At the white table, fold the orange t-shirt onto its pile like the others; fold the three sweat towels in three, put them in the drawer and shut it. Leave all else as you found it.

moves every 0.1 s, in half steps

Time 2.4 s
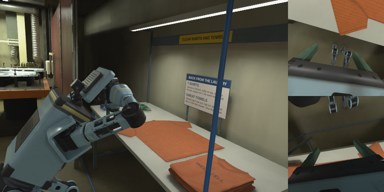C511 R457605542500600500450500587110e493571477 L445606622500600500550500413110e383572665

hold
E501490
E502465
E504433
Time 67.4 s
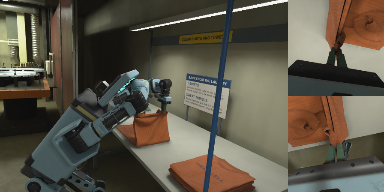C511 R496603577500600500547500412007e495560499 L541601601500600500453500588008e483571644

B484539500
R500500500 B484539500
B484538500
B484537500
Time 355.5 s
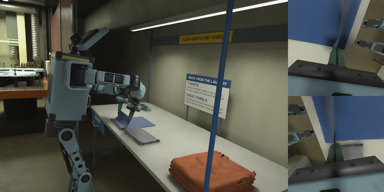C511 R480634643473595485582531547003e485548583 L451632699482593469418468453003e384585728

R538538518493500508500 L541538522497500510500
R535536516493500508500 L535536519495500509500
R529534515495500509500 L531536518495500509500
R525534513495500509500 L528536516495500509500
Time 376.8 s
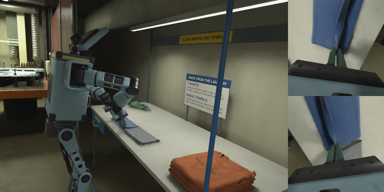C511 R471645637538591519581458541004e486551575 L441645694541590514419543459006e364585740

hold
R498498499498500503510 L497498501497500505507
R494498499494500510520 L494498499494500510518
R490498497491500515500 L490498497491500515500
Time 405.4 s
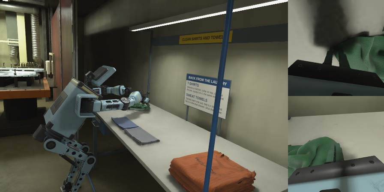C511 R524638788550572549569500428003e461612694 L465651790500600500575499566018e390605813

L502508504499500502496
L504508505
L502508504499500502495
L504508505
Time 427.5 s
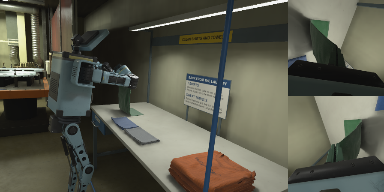C511 R473573723549573548436567463003e480551631 L439572781566573518564433537002e326544778

hold
hold
hold
hold
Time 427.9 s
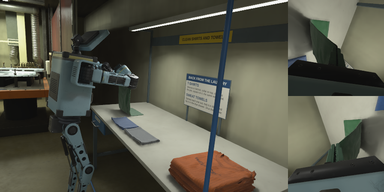C511 R473573723549573548436567463003e480551631 L439572781566573518564433537002e326544778

hold
hold
hold
hold
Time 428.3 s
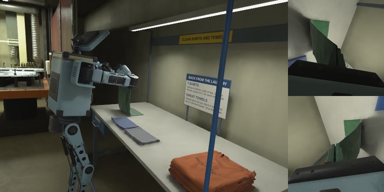C511 R473573723549573548436567463003e480551631 L439572781566573518564433537002e326544778

hold
hold
hold
hold
hold
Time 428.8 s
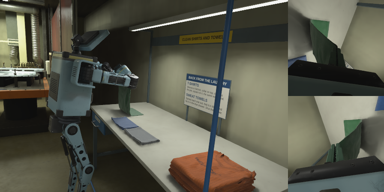C511 R473573723549573548436567463003e480551631 L439572781566573518564433537002e326544778

hold
L501498501e506520497
Le510538495
L500500500e511544494
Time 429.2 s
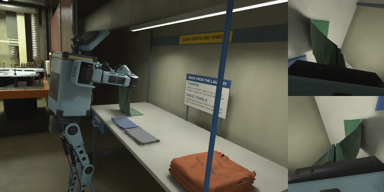C511 R473573723549573548436567463003e480551630 L440572781566573518564433537002e327548777

Le511544494
Le514544491
L501498501e515544490
L501498501503500500500e517546488
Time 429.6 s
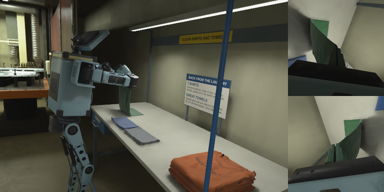C511 R473573723549573548436567463003e480551630 L440572781566573518564433537002e330558775

L501500501e519548485
Le522550482
Le524548481
L500500500e528550479
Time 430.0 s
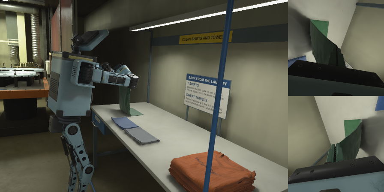C511 R473573723549573548436567463003e480551630 L440572781566573518565433537002e335568772

Le530548477
L500498503e530544477
Le519528482
hold
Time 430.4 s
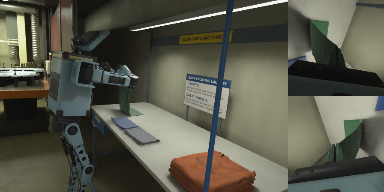C511 R473574723549573548436567463003e480551631 L440573781565574517565434537002e340577767

hold
hold
hold
R487512493500500503500e497522500 L488512492500498503500
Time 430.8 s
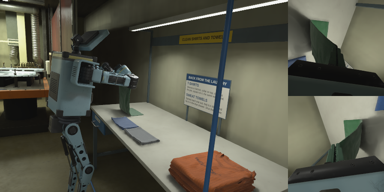C511 R473574723549573548436567463003e480551630 L439572781565574518565433537002e340577767

R474526487497500506500e492542500 L474526484500498506500
R466540481496500507500e487554499 L467538480499498507500
R464538480497500506500e484554499 L463540478499498507500
R460548476496500507500e482560496 L460548476500496508500
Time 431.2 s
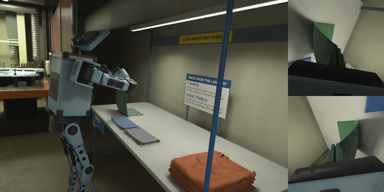C511 R465582719545577546433563461003e478561630 L432581777561577519567437539002e334580766

R460550473496502507500e477562495 L458550474499496510500
R458550474496500507500e474562495 L457550473499496510500
R455554474495500509500e471562492 L455554474499498513500
R455554474493500507500e471560492 L457554473499498513500
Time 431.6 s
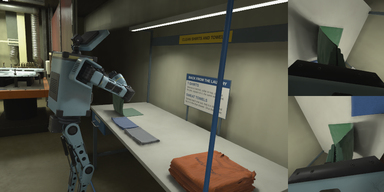C511 R456593714540581543429557459003e472575629 L423592772554581520571442540002e325583764

R458550477496500507500e470554491 L458550474499498510500
R461552477495500509500e471552487 L460552476499498510500
R464546477496500507500e473544488 L464544480499498510500
R467540480496500507500e476540488 L468540481497498509500
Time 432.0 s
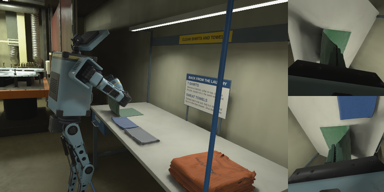C511 R448603709536584541426552457003e466585627 L414602767548585521574448542002e317585762

R473536485e479532491 L471536484497498509500
R486520492497500503500e486518495 L484520491
Re494506497 L496506496
R500500500
